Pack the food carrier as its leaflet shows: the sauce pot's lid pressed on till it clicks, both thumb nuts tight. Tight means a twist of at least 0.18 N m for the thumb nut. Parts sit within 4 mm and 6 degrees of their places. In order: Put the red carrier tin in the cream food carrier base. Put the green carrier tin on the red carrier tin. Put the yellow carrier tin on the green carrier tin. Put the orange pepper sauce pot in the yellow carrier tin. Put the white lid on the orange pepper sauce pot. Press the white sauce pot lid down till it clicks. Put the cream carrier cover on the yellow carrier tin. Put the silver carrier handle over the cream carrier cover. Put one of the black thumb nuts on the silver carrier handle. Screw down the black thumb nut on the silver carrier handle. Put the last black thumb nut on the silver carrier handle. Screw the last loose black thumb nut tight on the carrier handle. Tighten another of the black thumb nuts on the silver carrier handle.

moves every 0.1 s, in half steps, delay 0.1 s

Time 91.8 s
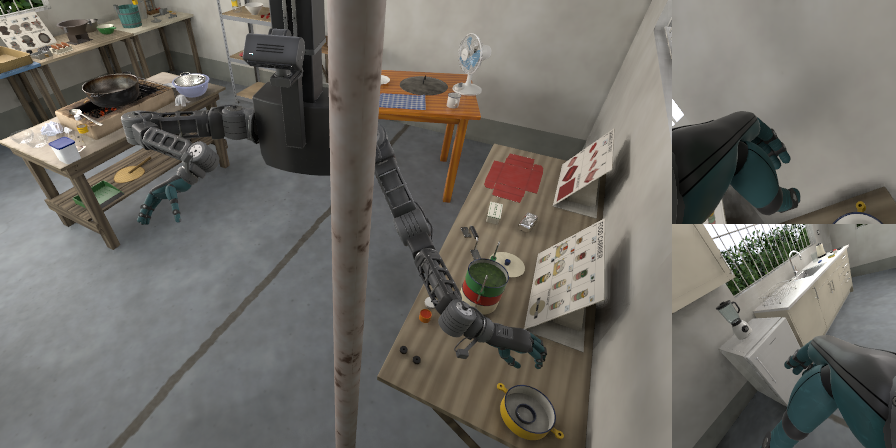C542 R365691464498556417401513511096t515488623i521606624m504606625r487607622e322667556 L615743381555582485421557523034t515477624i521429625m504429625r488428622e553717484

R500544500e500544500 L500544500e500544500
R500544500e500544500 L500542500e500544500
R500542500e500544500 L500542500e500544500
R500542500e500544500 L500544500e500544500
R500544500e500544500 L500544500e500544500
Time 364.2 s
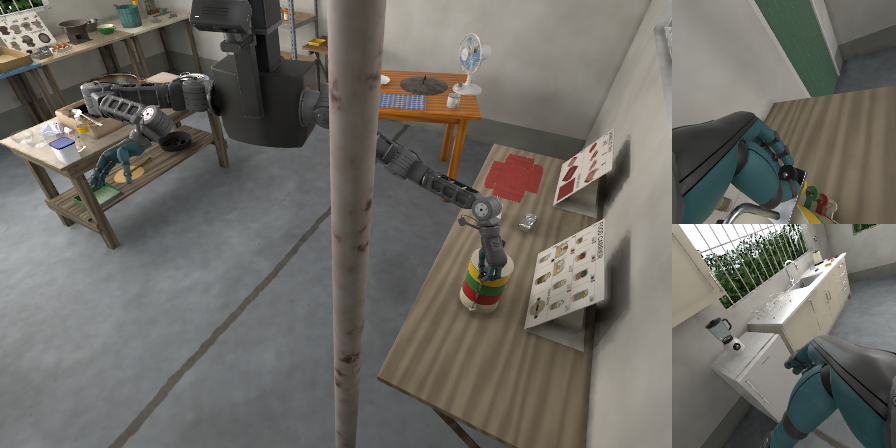C542 R329668484498556417401513511096t515488623i521606624m504606625r487607622e286645576 L615751468500600501479499598016t518470624i523438625m504440625r490457555e551698556

L499498498500510500500t497469487
L499498498500510500500
L500498500500510500500
L500498500499512498500
L500498500499512498500t496469486
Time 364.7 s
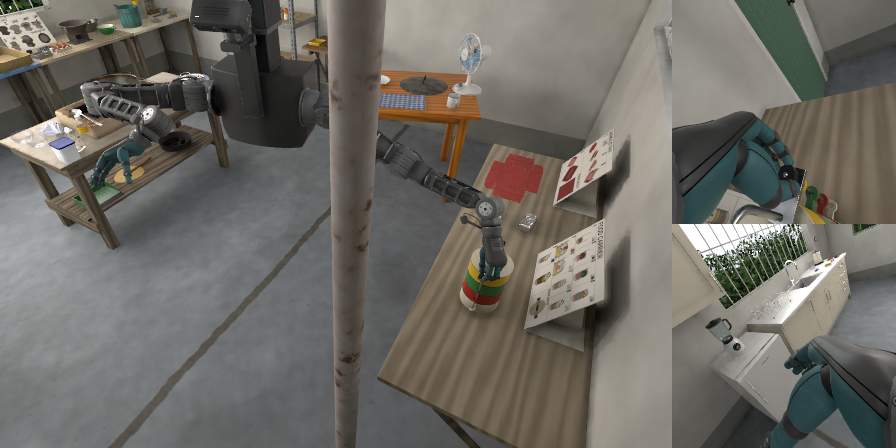C542 R329668484498556417401513511096t515488623i521606624m504606625r487607622e286645576 L615751468500600501488499599016t518470624i523438625m504440625r490457555e552697554

L502498499500510500500
L502498499500510500500
L502498499500510500500
L502498499500510500500t495469486
hold
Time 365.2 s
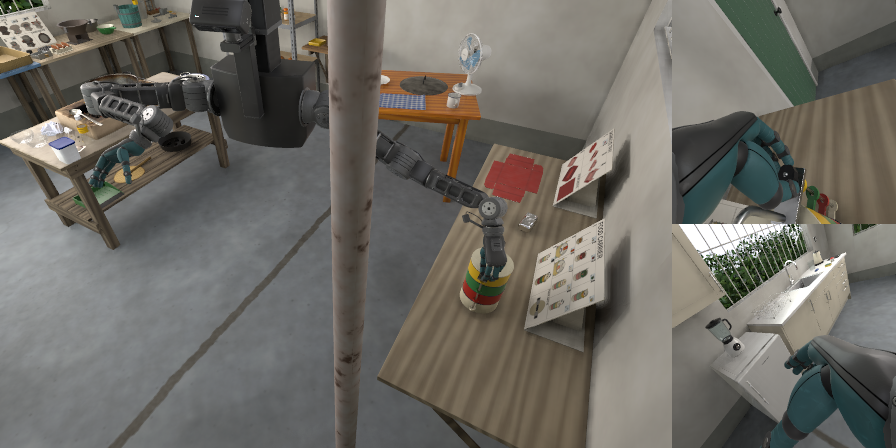C542 R329668484498556417401513511096t515488623i521606624m504606625r487607622e286645576 L615751468501600501498499600016t517470624i523438625m504440625r490457555e553695552

hold
Lt497470488
Lt497485496i499508498m501508497
Lt500501500i500499500m500499500
Lt500502500i500498500m500498500
L500500500t499503500i500496500m499496500
Lt498505500i500494500m500493500r500501503
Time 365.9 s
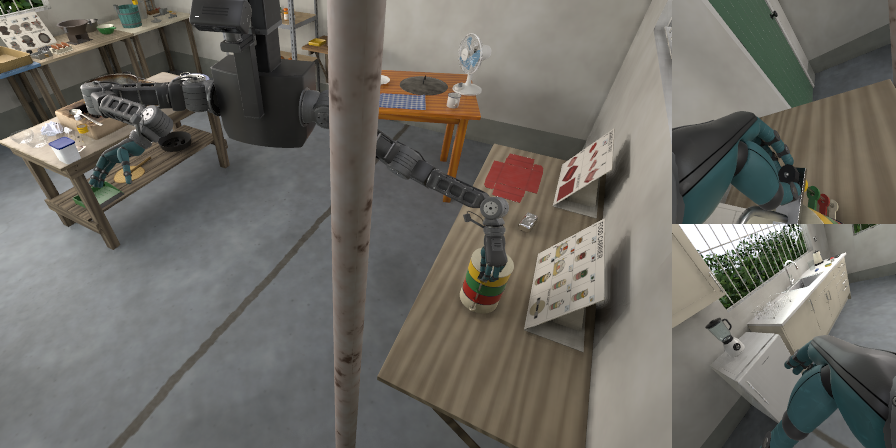C542 R329668484498556417401513511096t515488623i521606624m504606625r487607622e286645576 L615751468501600501499499600022t517473624i524435625m504437625r490457555e553695552

Lt498505500m502493500r500501505
Lt499502500i500498500m502496500r500501505
Lt499500500m502499500r500501506
L500502500500478500500r500501505e484524508
L500502500501440502500m501500500r500501504e458558512
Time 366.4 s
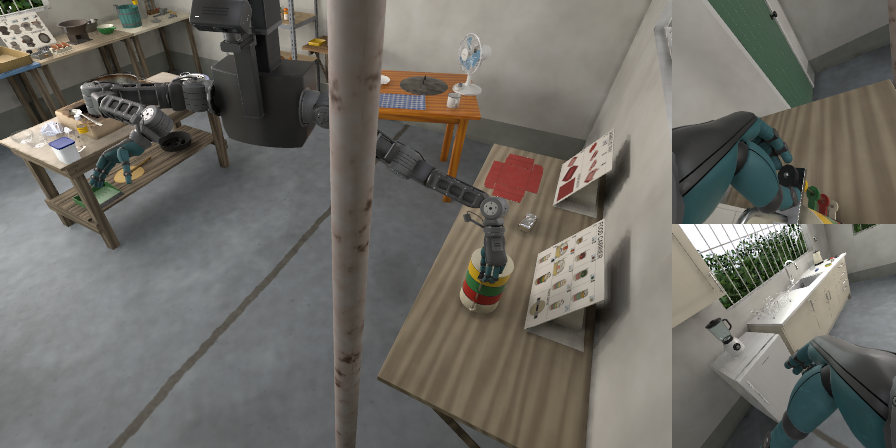C542 R329668484498556417401513511096t515488623i521606624m504606625r487607622e286645576 L615751468501600501493499600031t515477624i524431625m506431625r490459564e552697552

L498502501501412502500
L500500500500404500500e454552509
L502498499500412500500
L501498497497446499500
L501500497499480498500
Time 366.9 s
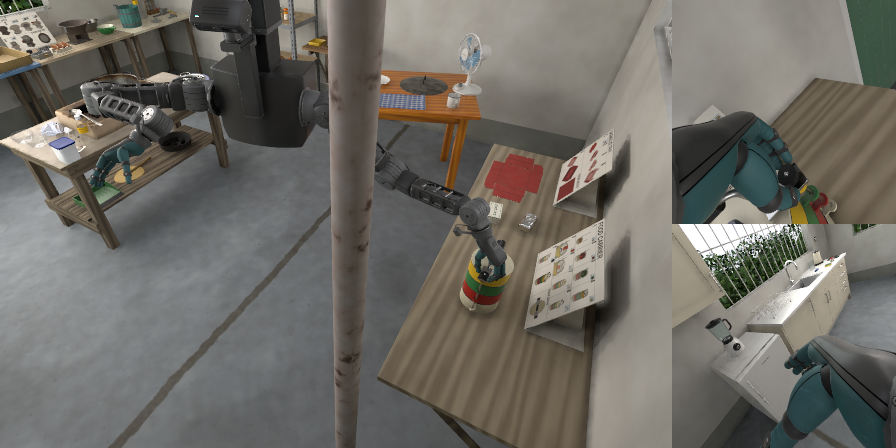C542 R328668484498556417401513511096t515488623i521606624m504606625r487607622e286645576 L615751468500600501429499570031t515476624i524431625m506431625r490460566e541709553

hold
L499498498
Lt500495500i500504500m500504500
hold
Lt500495500i500505500m500504500
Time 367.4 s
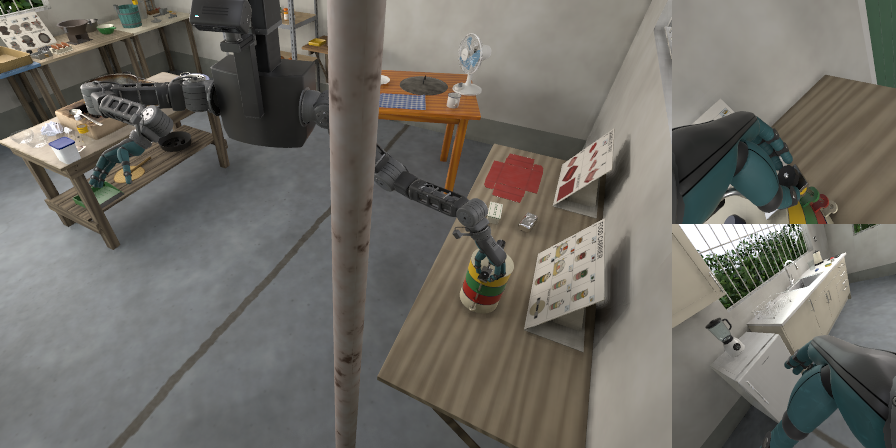C542 R329668484498556417401513511096t515488623i521606624m504606625r487607622e286645576 L615751468500600501427499569024t515473625i524434625m506434625r490460566e541709553

L500500500t500501500i500505500m500504500
Li500505500m500504500
Li500500499m500505500
Lt500498500i500501500m499500500
Lt501487497i499506498m500504498r500500499
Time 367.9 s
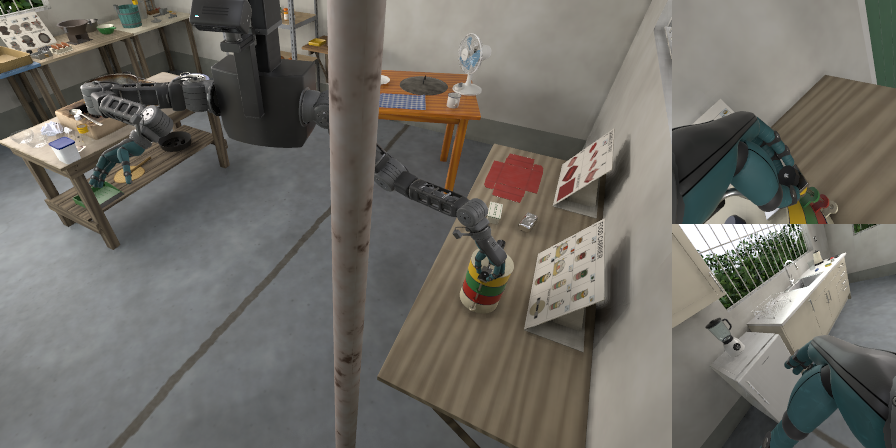C542 R329668484498556417401513511096t515488623i521606624m504606625r487607622e286645576 L615751468500600501428499569022t515474625i524437625m506437625r490460566e541709553

Lt501482495i499509498m500507497r500500497
Lt501482495i498510497m500508497
Lt502480494i498511497m499509496r500500497
Lt502476492i498513496m499511495r500500497
hold
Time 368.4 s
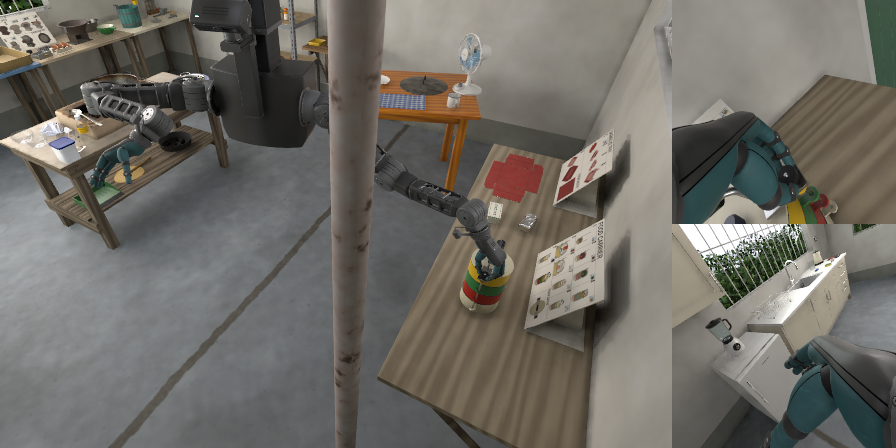C542 R329668484498556417401513511096t515488623i521606624m504606625r487607622e286645576 L615751468500600501428499569018t515471624i524438625m506439625r490460561e541709553

Lt503474491i498514495m500512495r500500497
Lt503473490i497514495
Li497515495m500513495r500499497
L500500500500502500500t503472489
L500500500500512500500t503471489i497515494m499513494
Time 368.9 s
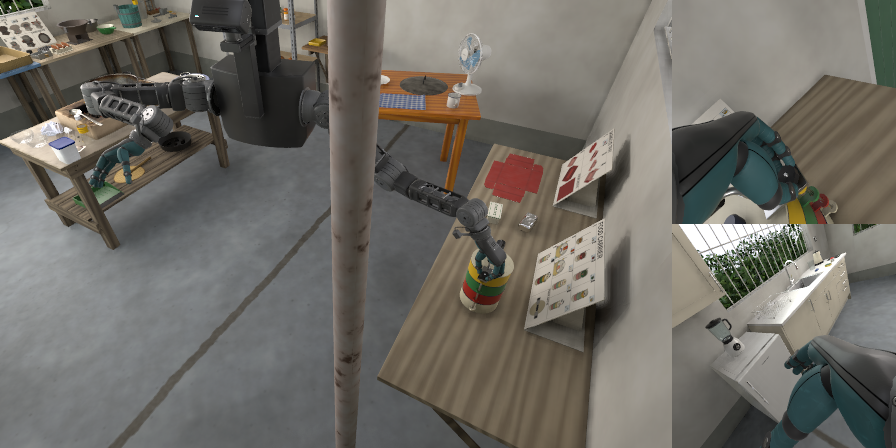C542 R329668484498556417401513511096t515488623i521606624m504606625r487607622e286645576 L615751468500600501429499570017t515471624i525439626m506439625r490459557e541709553

L500500500500524500500r500499499
L499500498500530500500
L500500500500532500500t503468487i497517493m500514493r500499499
L499498498500532500500t502466485i497518493m500514493
L499498498500532500500t500466485
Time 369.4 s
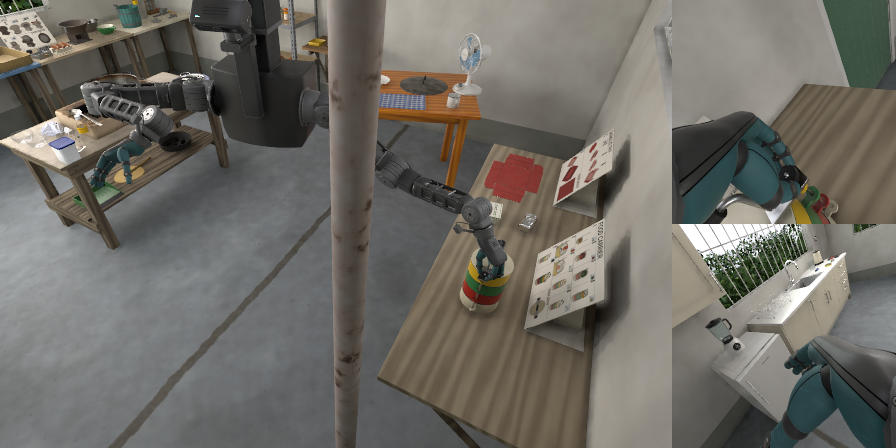C542 R329668484498556417401513511096t515488623i521606624m504606625r487607622e286645576 L615751468500600501450499587016t519471624i524438625m505440624r490457556e544706555

L497498499500532500500i496519493r500499500
L499498498500530500500t498467486
L499500498500522500500
L499498498500514500500
L499498498500512500500
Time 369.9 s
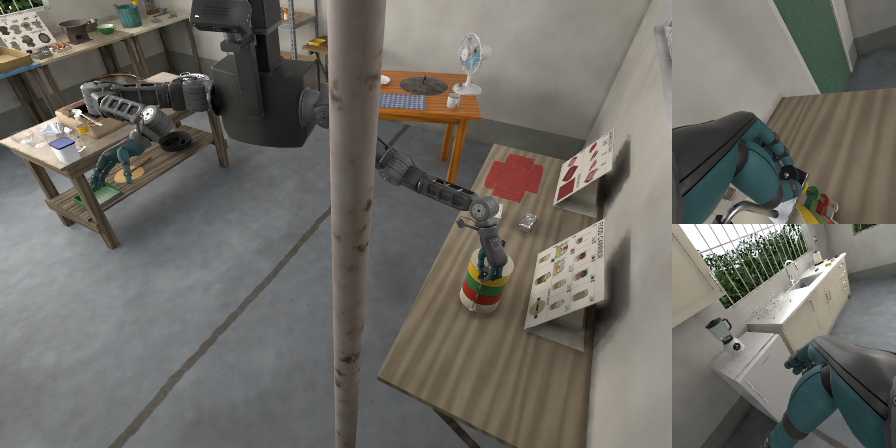C542 R329668484498556417401513511096t515488623i521606624m504606625r487607622e286645576 L615751468500600501468499595017t519471624i522438626m505441624r490457556e547703554

L499500498500512500500t496467486i498520492m501513494
L499500498500510500500
L497498499500510500500
L497498499500512500500
L499500498500512500500t495467486
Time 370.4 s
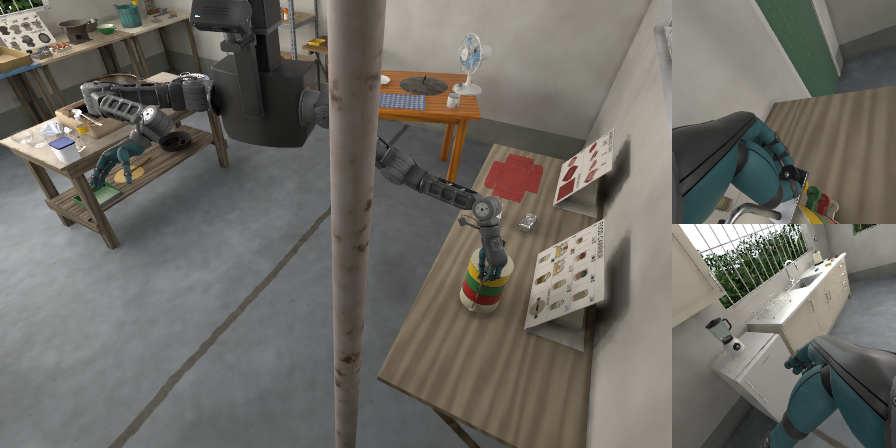C542 R329668484498556417401513511096t515488623i521606624m504606625r487607622e286645576 L615751468500600501479499598017t519471624i523438626m506440625r490457556e548702553

L499500498500510500500
L499498498500510500500
L499498498500512500500
L499500498500512500500t494467485
L500500500500512500500
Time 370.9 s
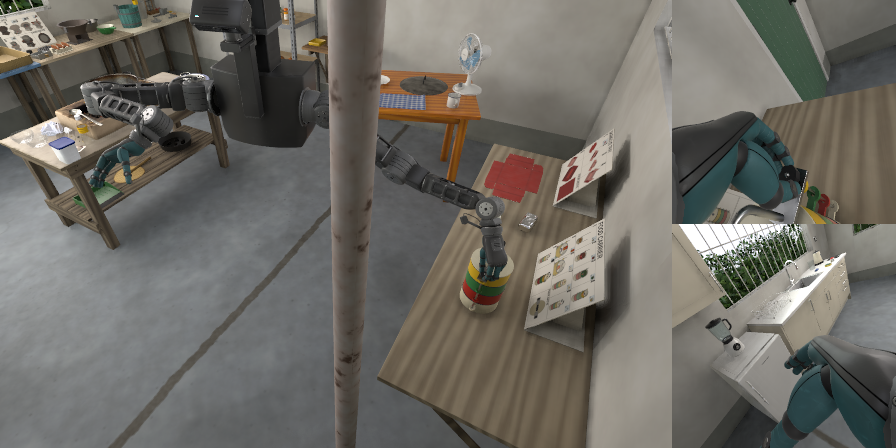C542 R329668484498556417401513511096t515488623i521606624m504606625r487607622e286645576 L615751468500600501487499599017t518471624i523438626m506440625r490457556e549700551

L500498500500510500500
L500498500500510500500
L500500500500512500500
L500500500500512500500
L500498500500510500500
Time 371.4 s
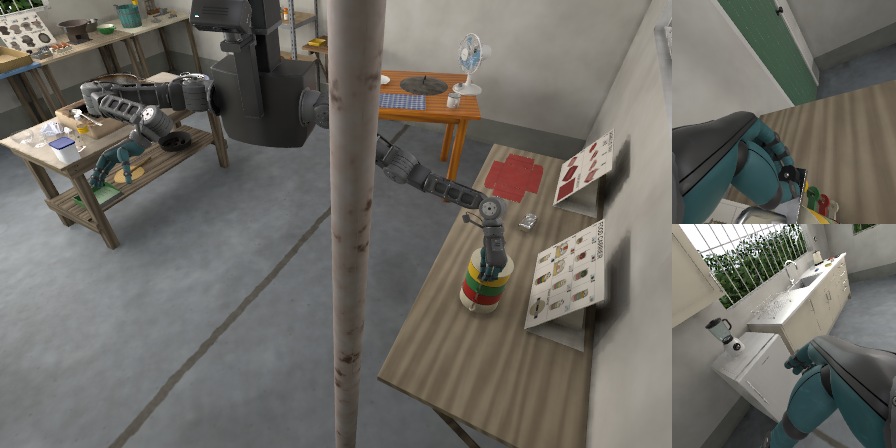C542 R329668484498556417401513511096t515488623i521606624m504606625r487607622e286645576 L615751468500600501496499600017t516471624i523438626m506440625r490457556e550698549

hold
L500498500502504499500t494467486
hold
L502498499500502500500
hold
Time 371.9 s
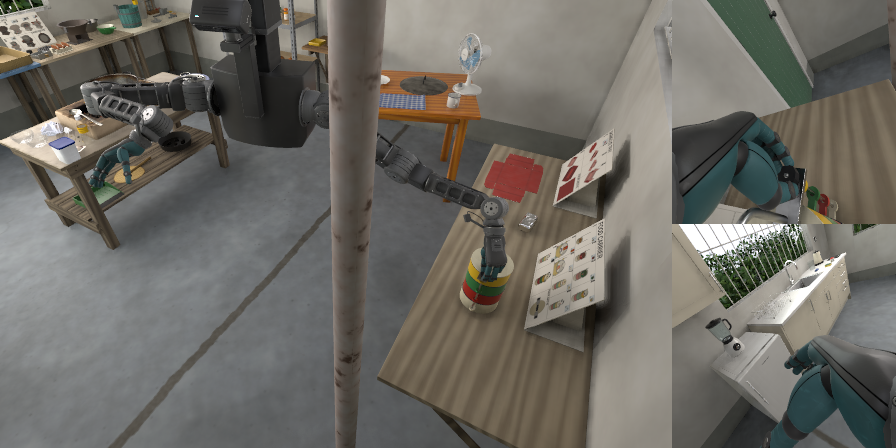C542 R329668484498556417401513511096t515488623i521606624m504606625r487607622e286645576 L615751468500600501499499600017t515471624i523439625m506439625r490457556e550698549

L502498499
Lt497474491i499514495m499511496
Lt498491498i500505499m500504499
Lt500501500i499499500m500499500
Lt500503500i499497500m501497500
Lt499504500i499495500m500495500
Lt499505499i500493499m500491499r500502504
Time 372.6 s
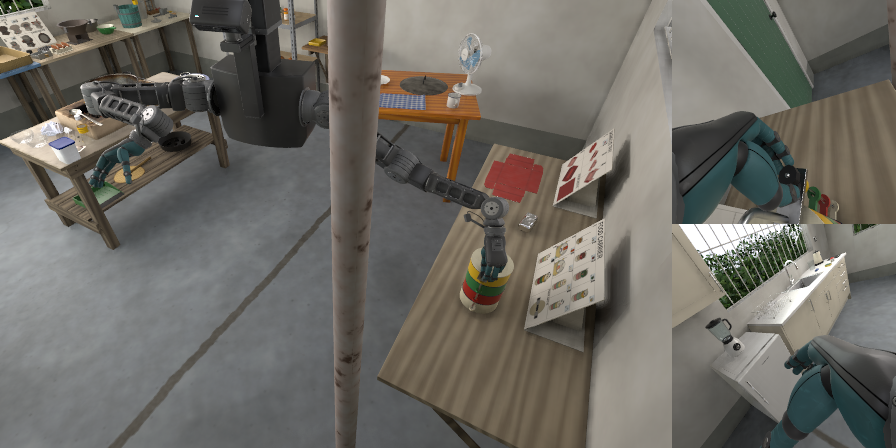C542 R329668484498556417401513511096t515488623i521606624m504606625r487607622e286645576 L615750468501600501499499600026t515476625i523434626m506435626r490457556e550697549

Lt500503500m500493500r500503506
Lt500501500i500497500m500497500r500503507
L500502500500494500500t500499500r500501506
L500502500500470500500
L498502501501444502500t500499500
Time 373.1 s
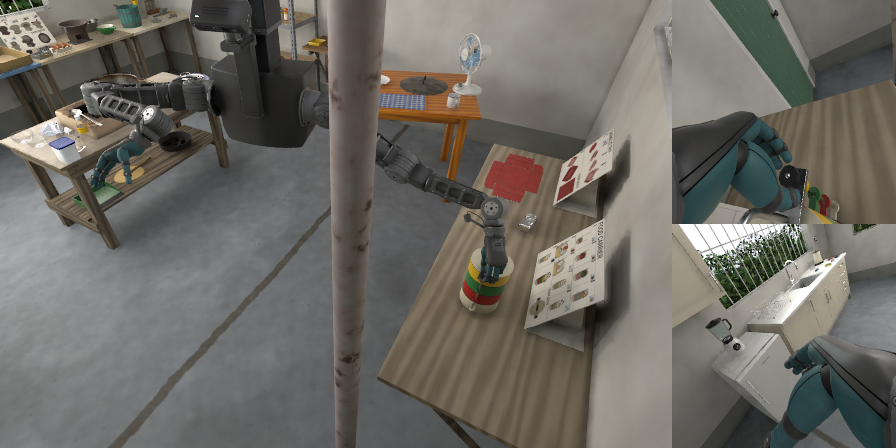C542 R329668484498556417401513511096t515488623i521606624m504606625r487607622e286645576 L615751468500600501485499599032t515477624i523430625m506430625r490460565e549699550

L496502501501432502500t500499500r500500501
L500500500500428500500
L500500500500428500500
L500500500498432501500
L500500500498458501500
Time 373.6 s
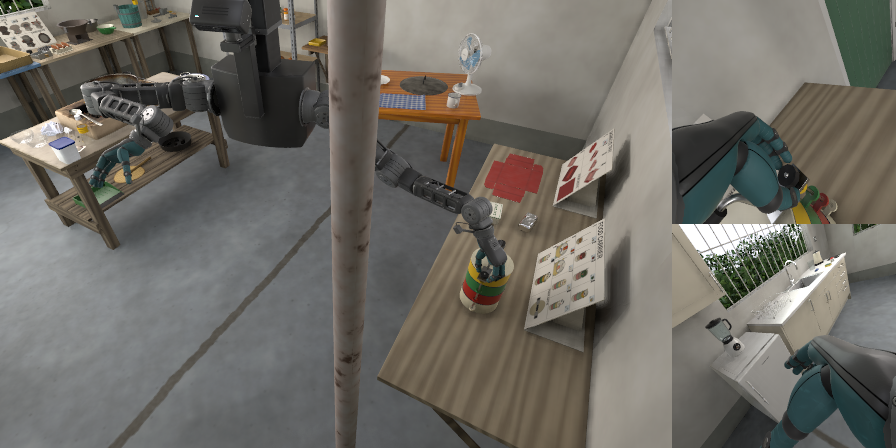C542 R329668484498556417401513511096t515488623i521606624m504606625r487607622e286645576 L615751468499600501433499574032t515476624i523430625m506430625r490460566e543708555

L500500500500484500500
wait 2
L500500500
hold
Lt500495500i500505500m500505500
hold
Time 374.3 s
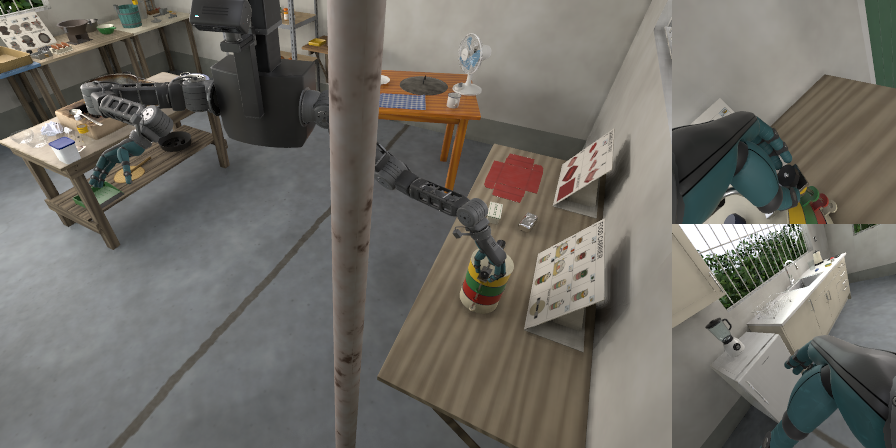C542 R329668484498556417401513511096t515488623i521606624m504606625r487607622e286645576 L615751468499600501428499569031t515476624i523430625m506430625r490460566e542708554

Lt500496500i500505500m500505500
Lt500501500i500505500m500505500
Li500505500m500505500
Li500501500m500505500
Lt501493499i500504499m500503499
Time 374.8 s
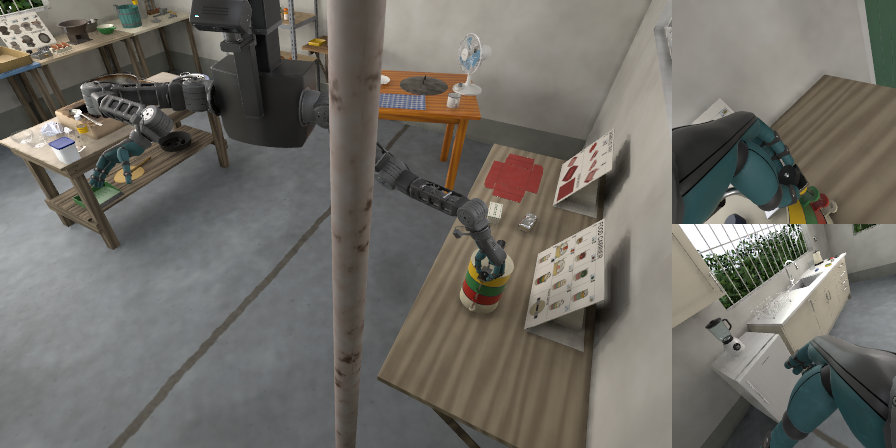C542 R329668484498556417401513511096t515488623i521606624m504606625r487607622e286645576 L615751468499600501428499569022t515475624i524436626m506439626r490460566e542708554

Lt502479494i499510496m500508495r500500498
Lt502474491i498513495m499511494r500500497
Lt502476492r500500497
Lt503476492i498514496m499512495r500500497
Lt503475491i498514495r500500497
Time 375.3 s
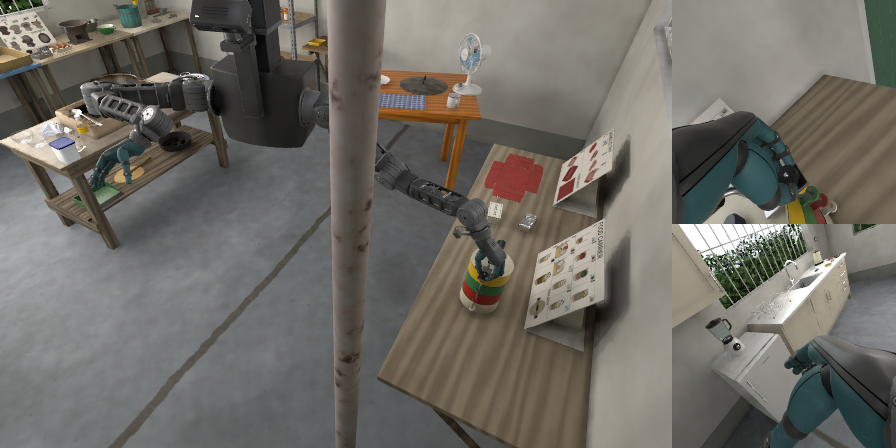C542 R329668484498556417401513511096t515488623i521606624m504606625r487607622e286645576 L615751468499600501428499569018t515471624i524438625m505439625r490460562e542708554

Lt503474490m500513494r500500497
Lt503473490i497514495r500500497
Lr500499497
Lt504472490i497515495m500513494
L500500500500506500500t504471489r500499498
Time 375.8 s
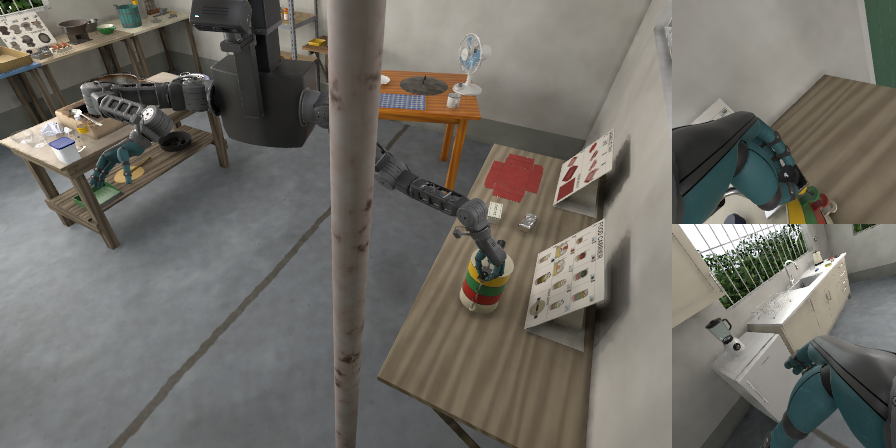C542 R329668484498556417401513511096t515488623i521606624m504606625r487607622e286645576 L615751468499600501428499569017t515471624i524438625m506439625r490459557e542708554

L500500500499518498500i497516494m500514494r500499499
L500500500499528498500t504470488
L499500498500530500500t503469488i497517494r500499499
L499500498500530500500t502467487i497518493m499514493
L497500499500532500500t500466486m499514493
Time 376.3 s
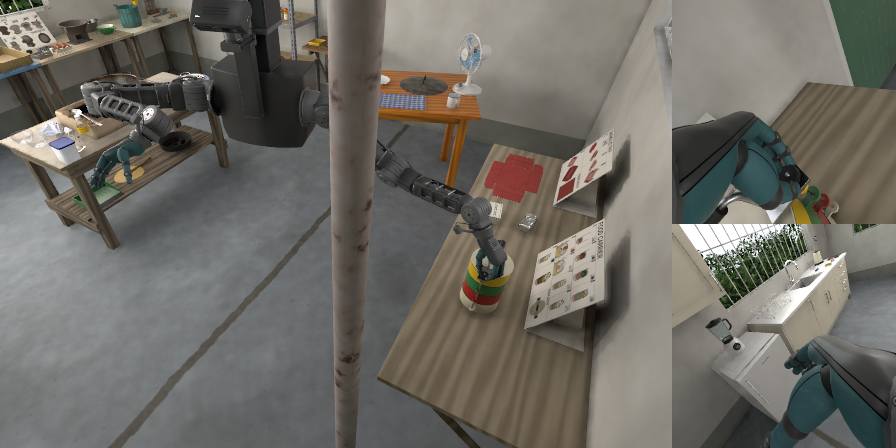C542 R329668484498556417401513511096t515488623i521606624m504606625r487607622e286645576 L615751468500600501445499583017t519471624i525438626m506441625r490457556e545706556

L497500497500532500500
L499498496500532500500
L497498497500528500500
L497498497500520500500t496467486m499512494
L499498498498514501500
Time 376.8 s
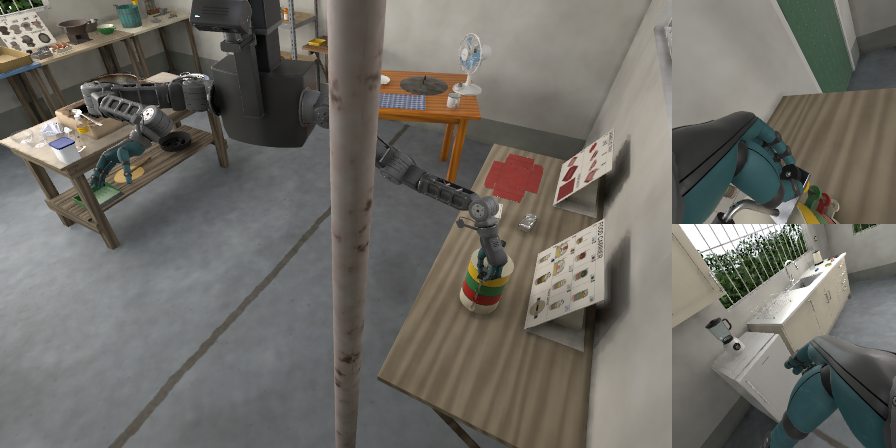C542 R329668484498556417401513511096t515488623i521606624m504606625r487607622e286645576 L615751468500600501467499594016t521471624i525438626m506442624r490457556e547703555

L499498498498510501500t494466485
L499498498500510500500
L501498497500512500500
L501498497500512500500t493467485i495519492
L499498498500512500500
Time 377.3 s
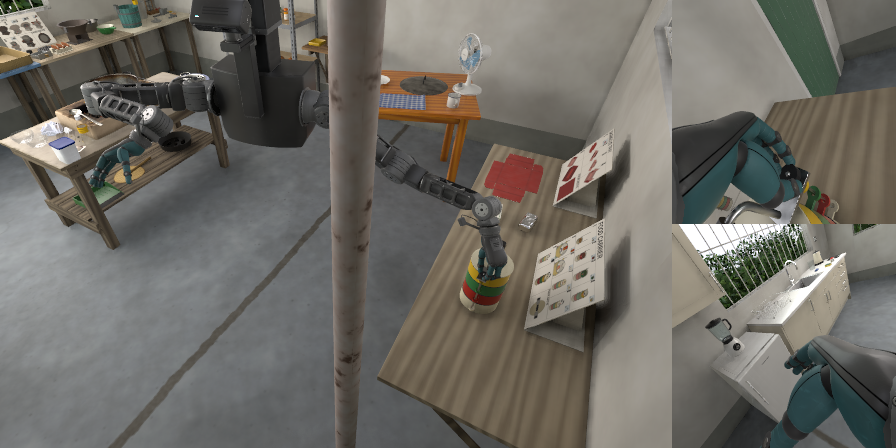C542 R329668484498556417401513511096t515488623i521606624m504606625r487607622e286645576 L615751468500600501476499597016t521471624i524438626m505442624r490457556e548701553

L501498497499512498500
L501498497499512498500t491467485
L501498497500510500500
L502498499500500500500
Lt490467485
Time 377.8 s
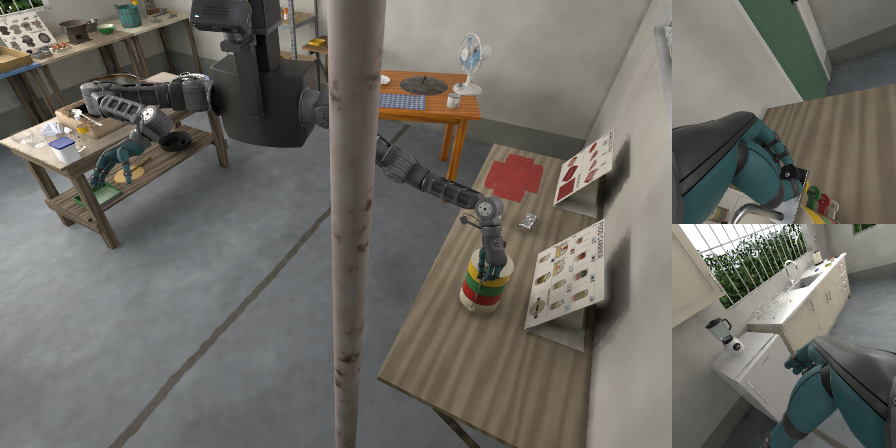C542 R329668484498556417401513511096t515488623i521606624m504606625r487607622e286645576 L615751468500600501482499598016t520471624i523437626m504442624r490457556e549700553

hold
Lt489467485
hold
Lt494470487i498518493m501511495
Lt495486496i500508498m501505498
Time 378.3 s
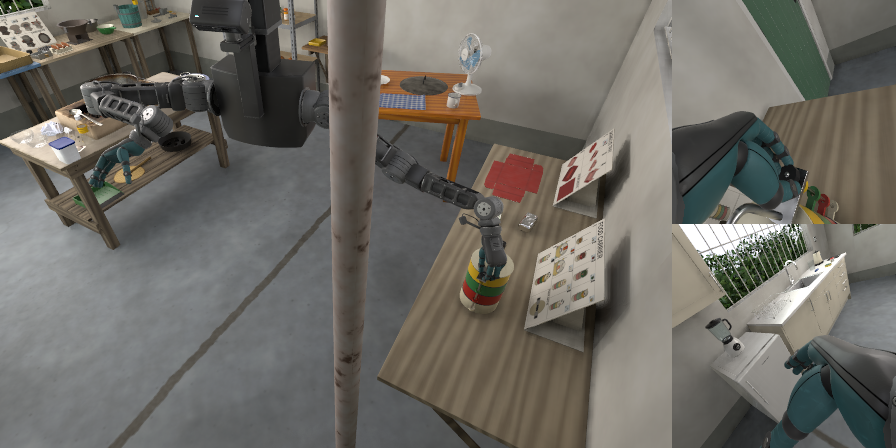C542 R328668484498556417401513511096t515488623i521606624m504606625r487607622e286645576 L615751468500600501482499598016t519471624i523437626m505441625r490457556e549700553

Lt501500500i500499500m500501500
Lt500502500i499497500m499498500
Lt500504500i499496500m499496500
Lt497510500i500488500m500485500r500501503
Lt495510500i501491500m501486500r500502506
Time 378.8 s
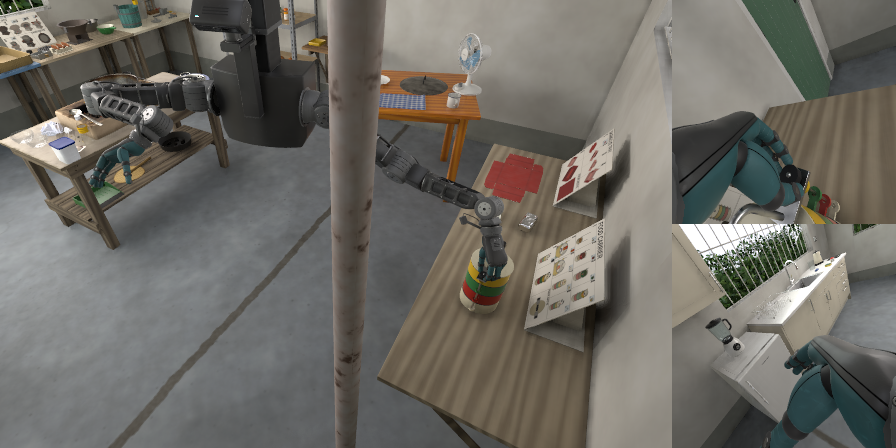C542 R329668484498556417401513511096t515488623i521606624m504606625r487607622e286645576 L615750468501600501482499598029t520477625i523431626m504435625r490458556e549700553

Lt496505500m502491500r500503506
Lt497500500r500501506
Lr500500504
Lr500499503
L498484501r500500502
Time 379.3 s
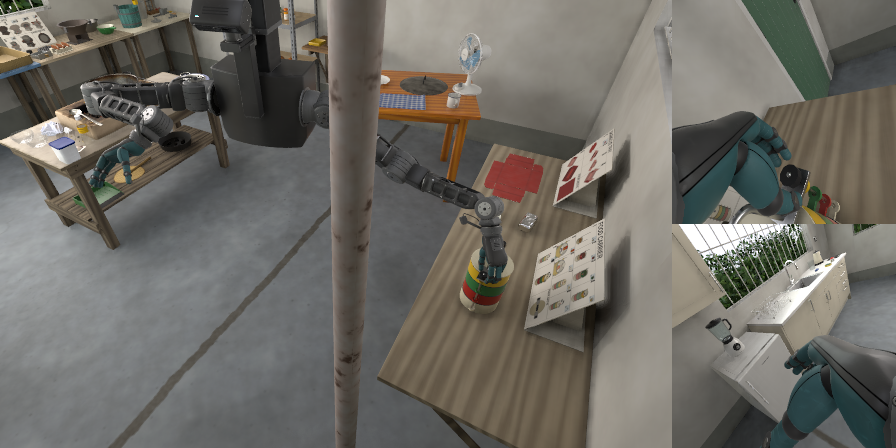C542 R329668484498556417401513511096t515488623i521606624m504606625r487607622e286645576 L615751468500600501482499598041t515481625i523425626m506426625r490460565e549700553

L497458499
L487436498498504501500
L472428497492508502500
L444436495487514504500
L420446493481522506500
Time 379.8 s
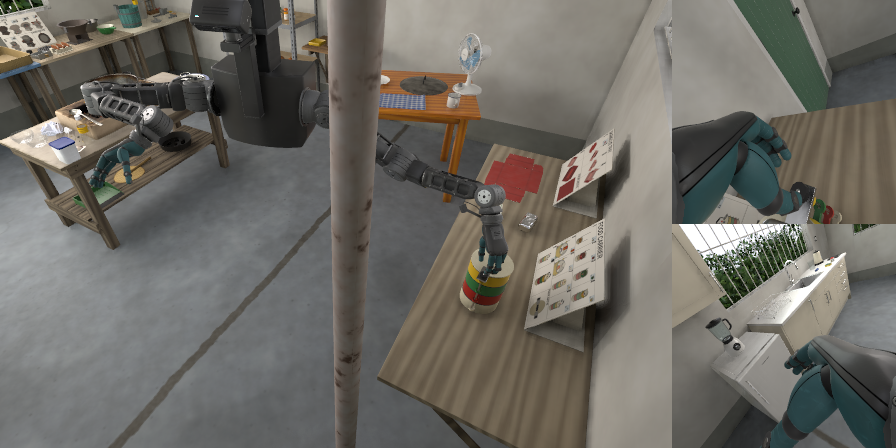C542 R329668484498556417401513511096t515488623i521606624m504606625r487607622e286645576 L609735467499600495488504599041t515481625i523425626m506426625r490460566e549701557

L405452491477526507500
L402454490477528507500
L401456488477528507500
L401458488475528508500
L399460489476528510500
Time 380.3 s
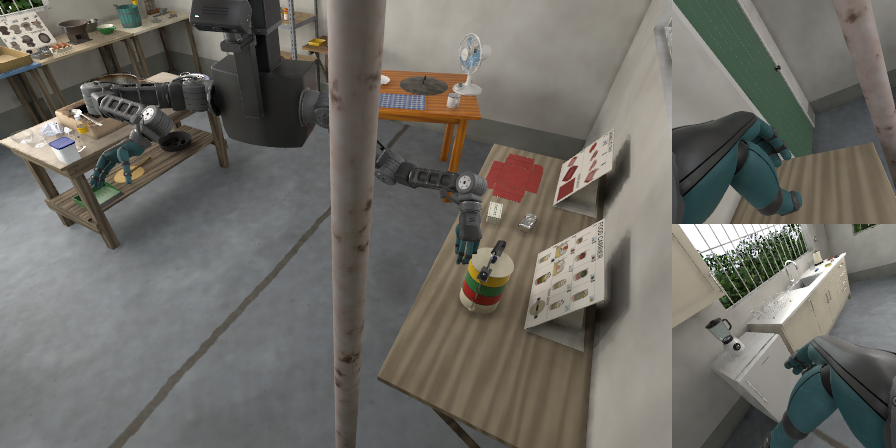C542 R329668484498556417401513511096t515488623i521606624m504606625r487607622e286645576 L583723463490597476511525596041t515481625i523425626m506426625r490460566e540711563

L399462489476528510500
L399466487477528507500
L397470487477526507500
L394474486475526508500
L396478486476528510500
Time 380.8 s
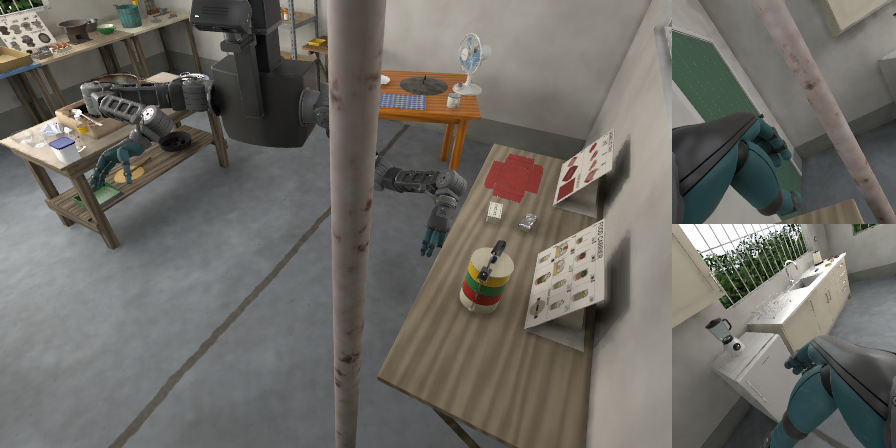C542 R329668484498556417401513511096t515488623i521606624m504606625r487607622e286645576 L552713459474587458532549581041t515481625i523425626m506426625r490460566e530718563

L396482486477528507500
L396484486477528507500
L394488486477526507500
L397488487477526507500
L410490489479524507500
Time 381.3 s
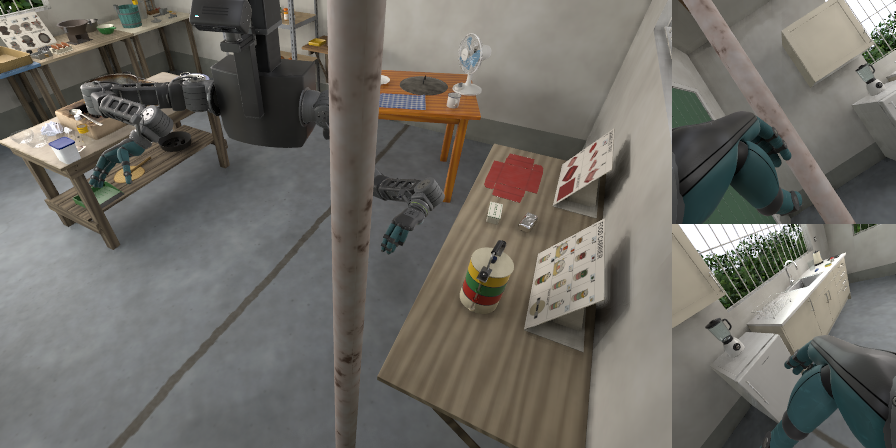C542 R329668484498556417401513511096t515488623i521606624m504606625r487607622e286645576 L523708455458575449546566559041t515481625i523425626m506426625r490460566e519724561

L432492491483518506500
L458494493491510505500
hold
L498500501500502500500
hold
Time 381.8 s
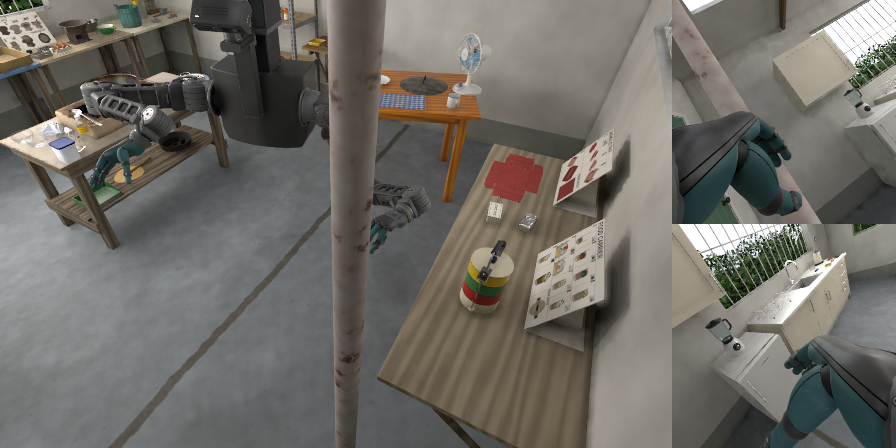C542 R329668484498556417401513511096t515488623i521606624m504606625r487607622e286645576 L516707454452571448549570552041t515481625i523425626m506426625r490460566e515726560

hold
hold
hold
hold
hold
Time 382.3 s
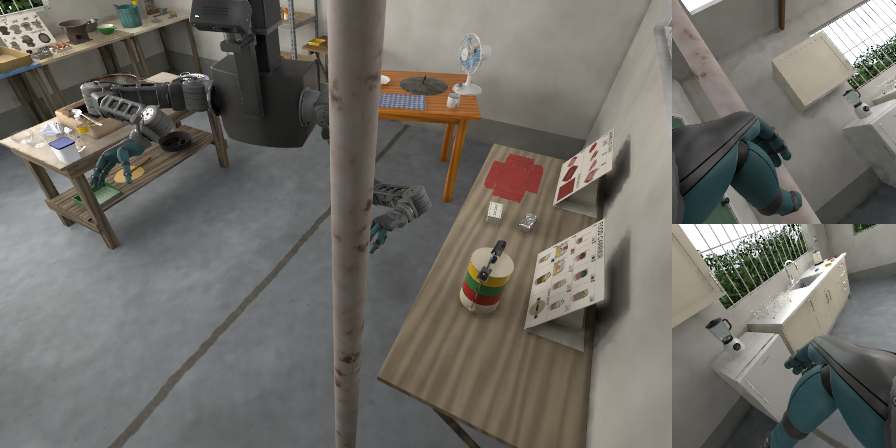C542 R329668484498556417401513511096t515488623i521606624m504606625r487607622e286645576 L516707454452571448549570552041t515481625i523425626m506426625r490460566e515726560

hold
hold
hold
hold
hold
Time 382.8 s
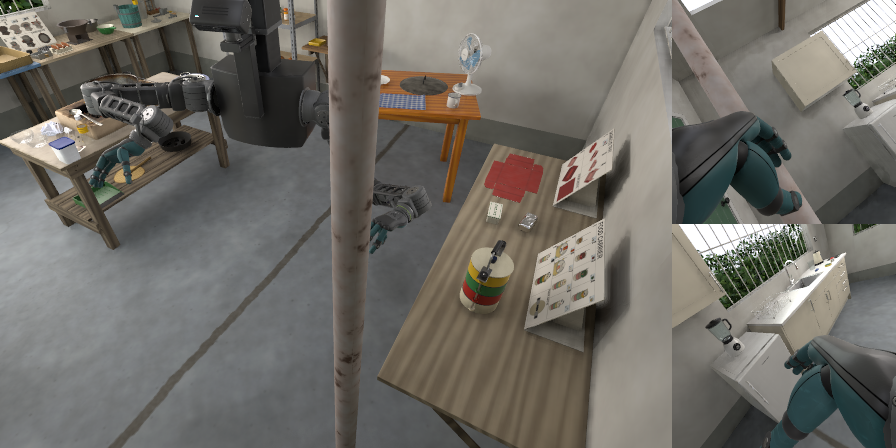C542 R329668484498556417401513511096t515488623i521606624m504606625r487607622e286645576 L516707454452571448548570552041t515481625i523425626m506426625r490460566e515726560

done
